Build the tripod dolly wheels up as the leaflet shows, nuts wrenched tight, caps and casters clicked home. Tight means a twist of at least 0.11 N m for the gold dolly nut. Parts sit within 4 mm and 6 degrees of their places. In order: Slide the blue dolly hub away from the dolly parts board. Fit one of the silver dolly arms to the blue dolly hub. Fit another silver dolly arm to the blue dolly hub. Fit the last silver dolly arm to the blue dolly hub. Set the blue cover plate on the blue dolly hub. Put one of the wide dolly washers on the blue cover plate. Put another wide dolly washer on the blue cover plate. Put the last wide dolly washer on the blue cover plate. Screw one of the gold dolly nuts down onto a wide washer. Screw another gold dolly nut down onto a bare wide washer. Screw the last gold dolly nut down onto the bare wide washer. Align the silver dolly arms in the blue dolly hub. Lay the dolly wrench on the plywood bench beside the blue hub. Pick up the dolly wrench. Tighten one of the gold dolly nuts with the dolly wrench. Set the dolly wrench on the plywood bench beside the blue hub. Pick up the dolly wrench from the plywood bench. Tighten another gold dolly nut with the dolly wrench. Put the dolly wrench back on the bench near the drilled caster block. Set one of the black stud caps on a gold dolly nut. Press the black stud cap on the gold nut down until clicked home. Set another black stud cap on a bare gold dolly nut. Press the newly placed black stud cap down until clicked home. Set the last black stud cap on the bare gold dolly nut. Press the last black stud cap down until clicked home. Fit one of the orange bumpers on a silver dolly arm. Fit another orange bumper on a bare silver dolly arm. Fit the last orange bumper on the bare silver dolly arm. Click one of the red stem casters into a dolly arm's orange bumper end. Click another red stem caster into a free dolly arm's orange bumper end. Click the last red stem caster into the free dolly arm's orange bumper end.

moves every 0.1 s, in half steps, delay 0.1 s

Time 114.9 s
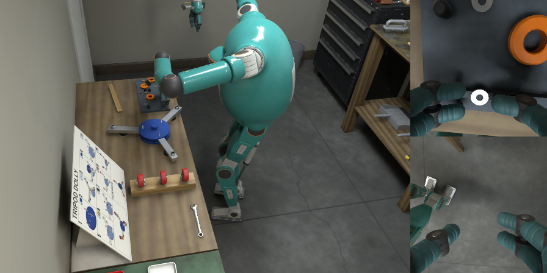C541 R501743756500600500466500594039t500471645i512528646m488528646e555694806 L463790647500600500474500597021t500519629i512481631m488481631e478719576

L498500499t500498499i500502499m500502499
hold
hold
Lt500497501i500504501m500504501
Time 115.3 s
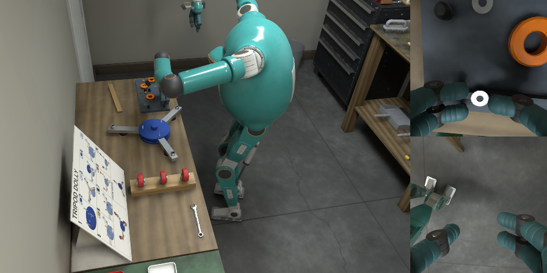C541 R501743756500600500466500594039t500471645i512528646m488528646e555694806 L463790647500600500474500597017t500517628i512483630m488483630e478719576

Lt500497501
Lt500497501i500504501m500504501
Lt500497500i500504500m500504500
Lt500499499i500501499m500501499
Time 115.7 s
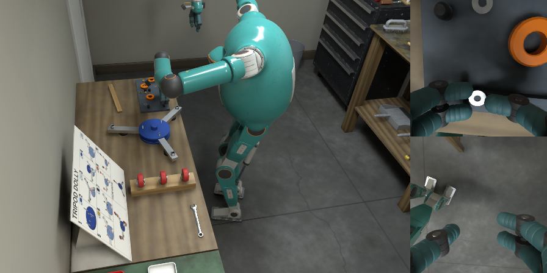C541 R501743756500600500466500594039t500471645i512528646m488528646e555694806 L463790647500600500474500597010t500514629i512487631m488487631e478719576

Lt500498498i500502498m500502498
hold
Li500503499m500503499
hold
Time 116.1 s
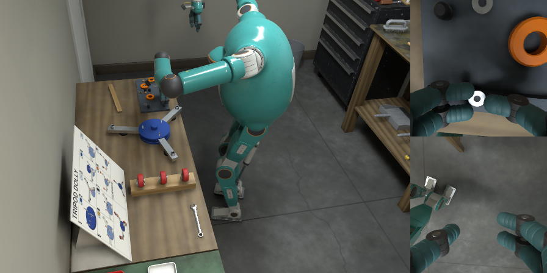C541 R501743756500600500466500594039t500471645i512528646m488528646e555694806 L463790647500600500474500597009t500514629i512488630m488488630e478719576

Lt500497499
hold
L500498500
L500490500
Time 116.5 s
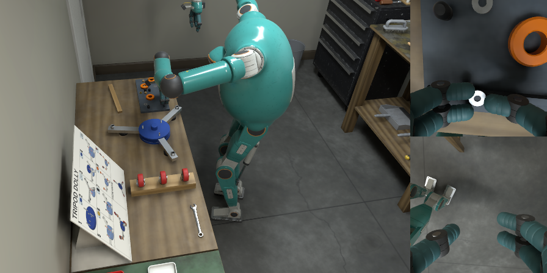C541 R501743756500600500466500594039t500471645i512528646m488528646e555694806 L463790647500600500474500597009t500514629i512488630m488488630e478719576

L500482500
L500474500
L500474500
hold
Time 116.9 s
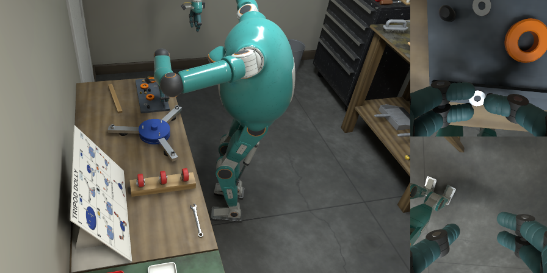C541 R501743756500600500466500594039t500471645i512528646m488528646e555694806 L463786647500600500474500597009t500514629i512488630m488488630e478717575

L500496500499500497500
hold
L499500502500500500500
L500494500
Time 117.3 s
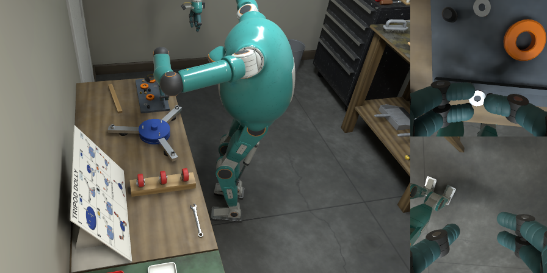C541 R501743756500600500466500594039t500471645i512528646m488528646e555694806 L463784647501600500474501596009t500514629i512488630m488488630e478716575

L501476498
L501460483500498500500
L502450455500494500500
L507456426502490501500
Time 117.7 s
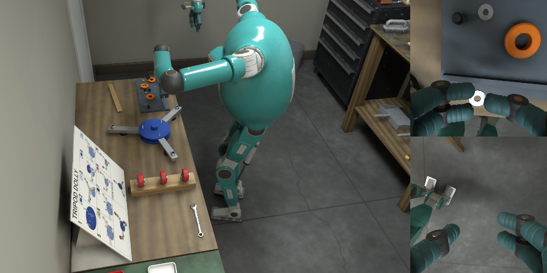C541 R501743756500600500466500594039t500471645i512528646m488528646e555694806 L463779644501600500473500596009t500514629i512488630m488488630e479714574

L507474405502488501500
L509494392502488501500
L509500392502486501500
L509504392502486501500
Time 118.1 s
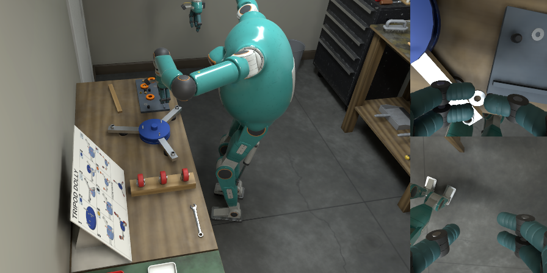C541 R501743756500600500466500594039t500471645i512528646m488528646e555694806 L465774623499600501464499593009t500514629i512488630m488488630e490708557

L507510400502488501500
L506520417502490501500e563476456
L505528450500494500500
L501528478500498500500
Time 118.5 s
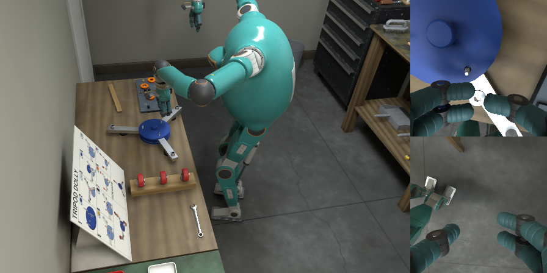C541 R501743756500600500466500594039t500471645i512528646m488528646e555694806 L466777604498600503456497590009t500514629i512488630m488488630e507703543

L499516493
hold
hold
L496504498
L492510494
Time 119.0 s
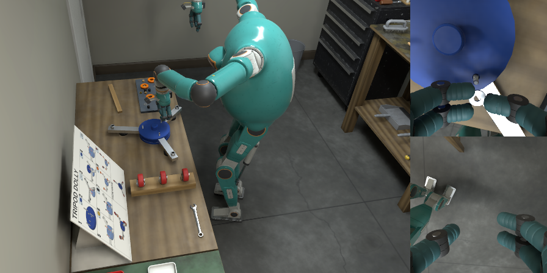C541 R501743756500600500466500594039t500471645i512528646m488528646e555694806 L466780602498600503456497590009t500514629i512488630m488488630e508703542

L488512492500498500500
L490510493
L495506496
L498502499
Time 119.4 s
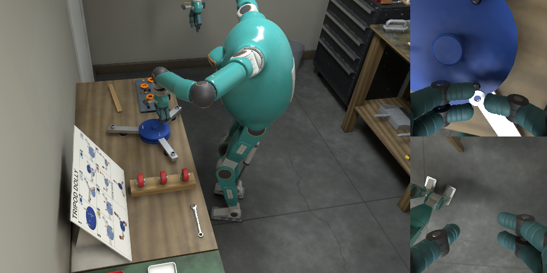C541 R501743756500600500466500594039t500471645i512528646m488528646e555694806 L464782601498600503455497589009t500514629i512488630m488488630e508704542

hold
hold
L500502500
L498506499
L499510497
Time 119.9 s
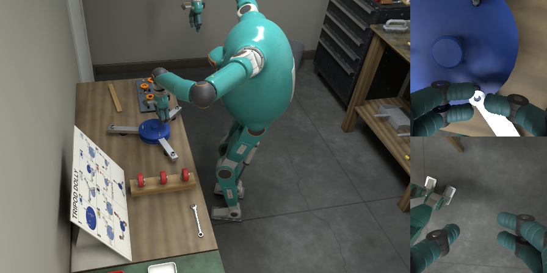C541 R501743756500600500466500594039t500471645i512528646m488528646e555694806 L464782601498600503455497589009t500514629i512488630m488488630e508704542

L499512497
L500512500
L500512500
L500512500
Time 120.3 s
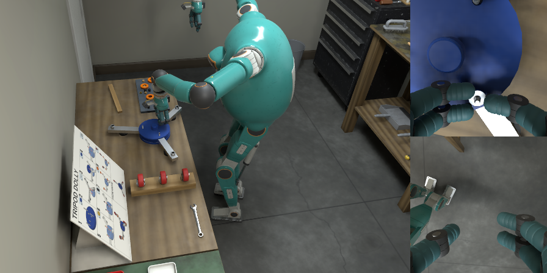C541 R501743756500600500466500594039t500471645i512528646m488528646e555694806 L464785601498600503455497589008t500514629i512488630m488488630e507705542

L500512500
L500510500
L500506500
L500500500
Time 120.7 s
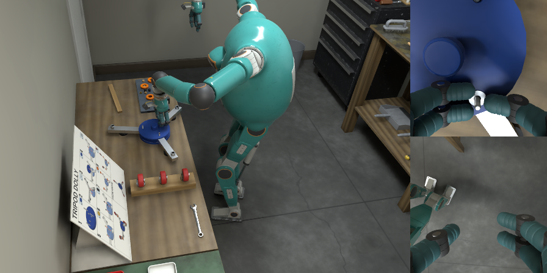C541 R501743756500600500466500594039t500471645i512528646m488528646e555694806 L464786601498600503455497589008t500514629i512488630m488488630e507706542

hold
hold
hold
hold
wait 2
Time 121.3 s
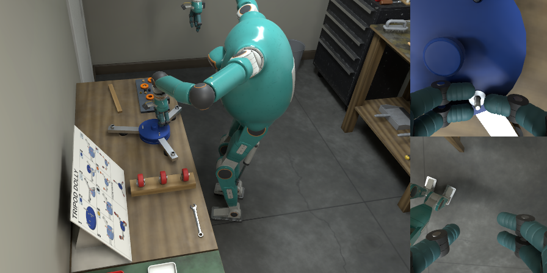C541 R501743756500600500466500594039t500471645i512528646m488528646e555694806 L464786601498600503455497589008t500514629i512488630m488488630e507706542

Lt500501499i500498500m500499500
Lt500506500i500493500m500494500
Lt500508500i500491500m500491500
Li500492501
Lt500504500m500494501
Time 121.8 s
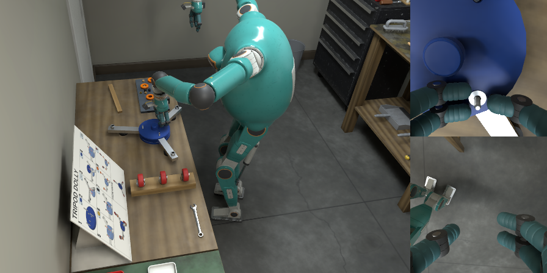C541 R501743756500600500466500594039t500471645i512528646m488528646e555694806 L464786601498600503455497589017t500518629i512484630m488484630e507706542

hold
Li500498501
L500496500
L500484500i500498501
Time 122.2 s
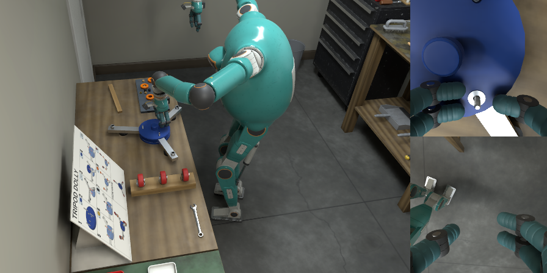C541 R501743756500600500466500594039t500471645i512528646m488528646e555694806 L464786601498600503455497589026t500522629i512480630m488479630e507706543

L499468502i500499500
L498452504500496500500
L491448516500484500500i500501500m500501500
L476462544499458497500
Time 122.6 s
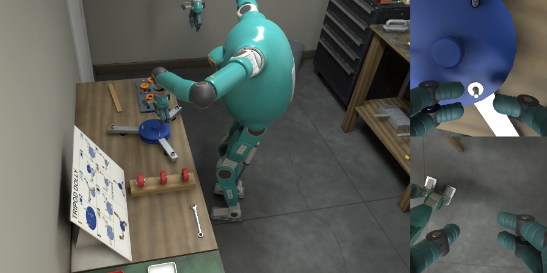C541 R501743756500600500466500594039t500471645i512528646m488528646e555694806 L464780601498600503454497589027t500522629i512478631m488478631e508704542

L464482567500434496500
L458494580499424497500
L457498582498422499500
L458500580498422499500e434514569
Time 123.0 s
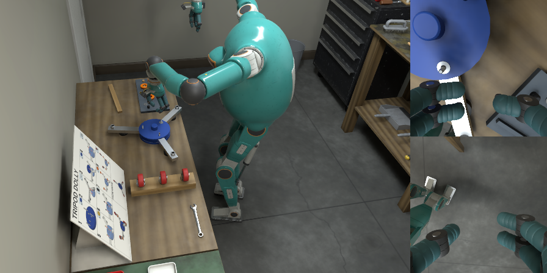C541 R500743756500600500466500594039t500471645i512528646m488528646e555694806 L457775613499600502422498563026t500522629i512479631m488479631e497706550

L459500578499422497500
L459502578498422499500
L460516574498428499500
L468538562498440499500
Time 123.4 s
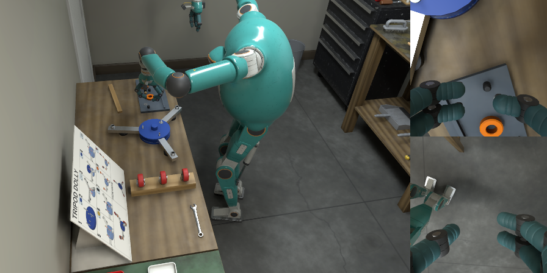C541 R501743756500600500466500594039t500471645i512528646m488528646e555694806 L448775631500600501400500510026t500522629i512479631m488479631e483710566

L479554543500456500500
L489552519500478500500
L496536505
L500518500501498503500
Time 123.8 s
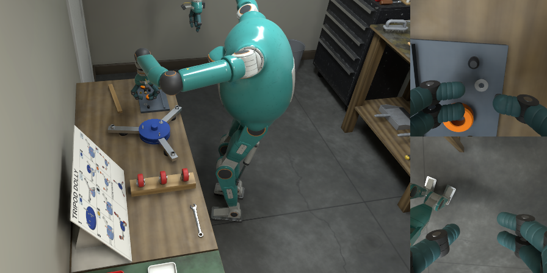C541 R500743756500600500466500594039t500471645i512528646m488528646e555694806 L443784640501600500403501477026t500522629i512479631m488479631e478716576

hold
L500500500500500500500
hold
hold
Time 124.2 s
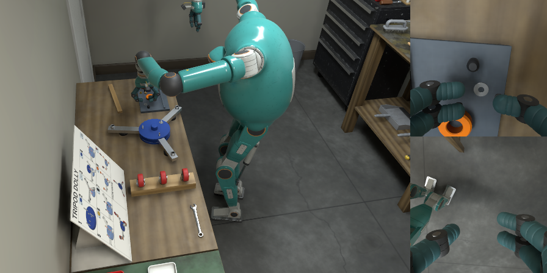C541 R501743756500600500466500594039t500471645i512528646m488528646e555694806 L442787640500600500403500476026t500522629i512479631m488479631e478717576

hold
L500504500
L497510501
L497512501
L497512501
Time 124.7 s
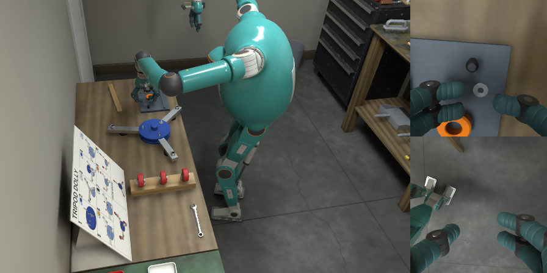C541 R501743756500600500466500594039t500471645i512528646m488528646e555694806 L442788640500600500403500476026t500522629i512479631m488479631e478718577

L497512501
L500512500
L500510500
L500510500
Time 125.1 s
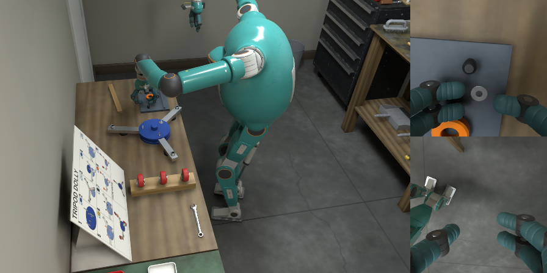C541 R501743756500600500466500594039t500471645i512528646m488528646e555694806 L442790641500600500403500476026t500522629i512479631m488479631e478719577

L500512500
L500512500
L500510500
L500500500m500499500
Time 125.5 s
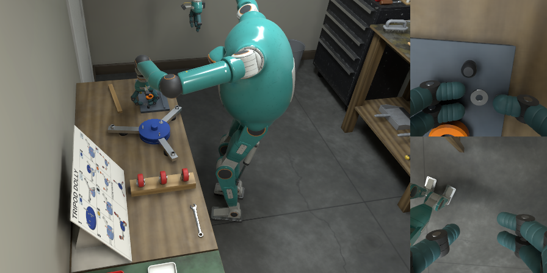C541 R501743756500600500466500594039t500471645i512528646m488528646e555694806 L442792641500600500403500476026t500522629i512479631m488480630e478720577

Li500499500
hold
Lt500500501i500499500
hold
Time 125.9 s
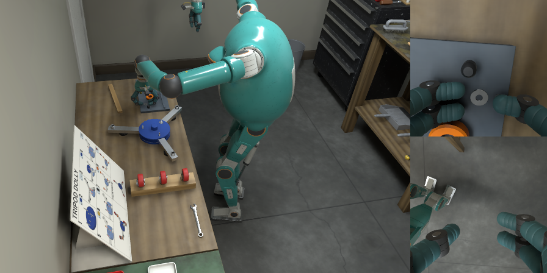C541 R500743756500600500466500594039t500471645i512528646m488528646e555694806 L442792641500600500403500476026t500522629i512479630m488479630e478720577

hold
Lt500492500i500508500m500508500
L499500497t500499500i500501500m500501500
Lt500497498i500502499m500502499
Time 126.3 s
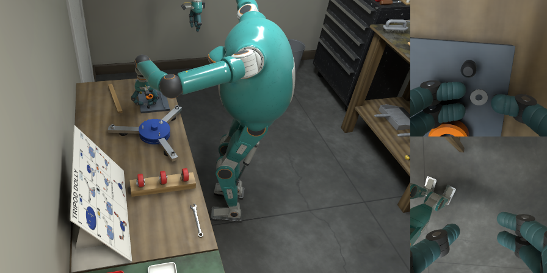C541 R501743756500600500466500594039t500471645i512528646m488528646e555694806 L442792641500600500403500476020t500519630i512482631m488482631e478720577

Lt500498498i500502499m500502499
Lt500497499
hold
Lt500497502i500504501m500504501
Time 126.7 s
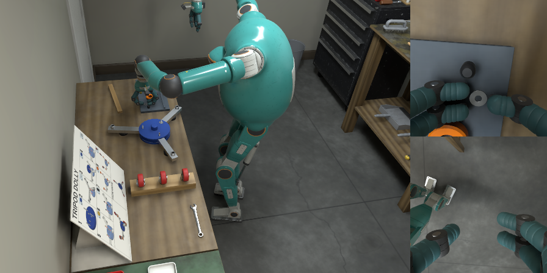C541 R501743756500600500466500594039t500471645i512528646m488528646e555694806 L442792640500600500403500476016t500516628i512484630m488484630e478720577

hold
Lt500497501i500504501m500504501
Lt500501500i500501500m500501500
Lt500498499i500502499m500502499
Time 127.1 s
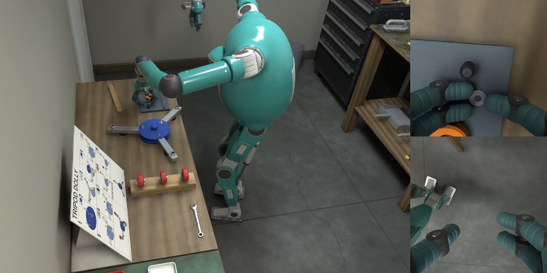C541 R501743756500600500466500594039t500471645i512528646m488528646e555694806 L442792640500600500403500476009t500514630i512487631m488487631e478720577

Lt500497498i500502499m500502499
hold
Lt500501500i500500501m500500501
Lt500499499i500502499m500502499
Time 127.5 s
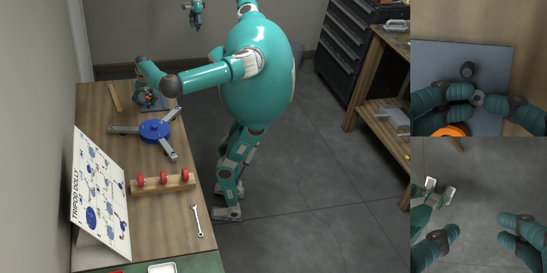C541 R501743756500600500466500594039t500471645i512528646m488528646e555694806 L442792640500600500403500476008t500513629i512488630m488488630e478720577

Lt500498499
Lt500497499i500503499
L500496500i500502499m500502499
L500488500
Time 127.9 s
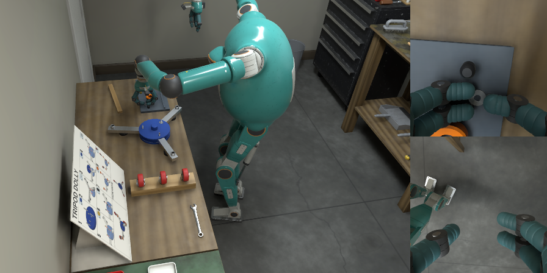C541 R501743756500600500466500594039t500471645i512528646m488528646e555694806 L442792640500600500403500476008t500513629i512488630m488488630e478720577

L500478500
L500472500
L500478500
L500490500
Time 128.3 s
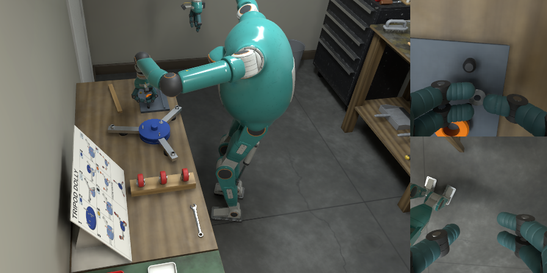C541 R501743756500600500466500594039t500471645i512528646m488528646e555694806 L442787640500600500403500476008t500513629i512488630m488488630e478718577

hold
hold
L501482498
L500464496
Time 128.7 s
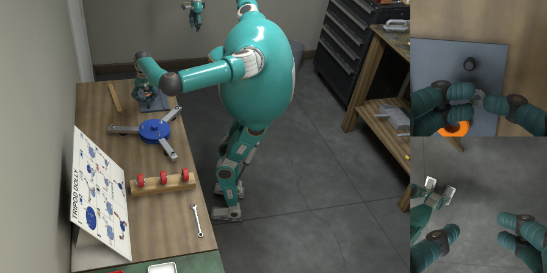C541 R501743756500600500466500594039t500471645i512528646m488528646e555694806 L442786640500600500403500476008t500513629i512488630m488488630e478718577

L500446480500492500500
L500440461498482499500
L500458441498474499500
L502482426496468498500
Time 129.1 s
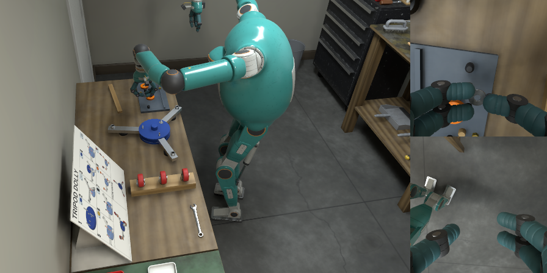C541 R501743756500600500466500594039t500471645i512528646m488528646e555694806 L442775634500600500405500468008t500513629i512488630m488488630e479712573

L503496420496464498500
L501500419496464498500
L501502419497464501500
L503502420497464501500
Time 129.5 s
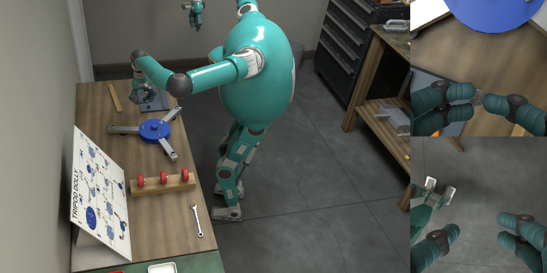C541 R501743756500600500466500594039t500471645i512528646m488528646e555694806 L442774617501600497417500444008t500513629i512488630m488488630e486709562

L502500422496464498500
L500502421496464498500
L499508423496466500500
L501516428496470500500
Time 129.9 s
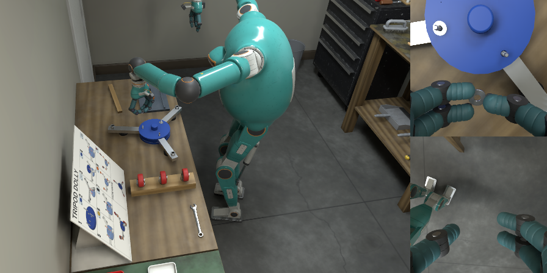C541 R501743756500600500466500594039t500471645i512528646m488528646e555694806 L443774600502600496435498424008t500513629i512488630m488488630e494707553

L501524452497480501500
L501528478500490500500
L501520494
hold
